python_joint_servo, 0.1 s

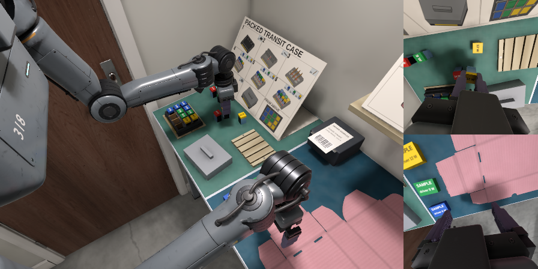R joints -2 -1 -10 103 -5 -102 15, 414 -168 134, 0 0 -100, 0 -100 0, 94. L joints 12 1 2 81 12 -92 -26, 499 283 88, 0 0 -100, -21 -98 0, 23. Torso joints 596. Base. Camera 239 -351 739, 15 64 -75, 92 -37 -13
right.servo_j([-0.029, -0.012, -0.176, 1.804, -0.081, -1.779, 0.255])
right.gripper.move(0.094)
left.servo_j([0.201, 0.019, 0.034, 1.411, 0.202, -1.610, -0.454])
left.gripper.move(0.023)
torso.move(0.596)
base.move(0.000, 0.000, 0.000)

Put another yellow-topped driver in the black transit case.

right.servo_j([-0.031, -0.012, -0.177, 1.806, -0.081, -1.779, 0.256])
left.servo_j([0.106, 0.031, 0.043, 1.561, 0.230, -1.669, -0.428])
left.gripper.move(0.017)
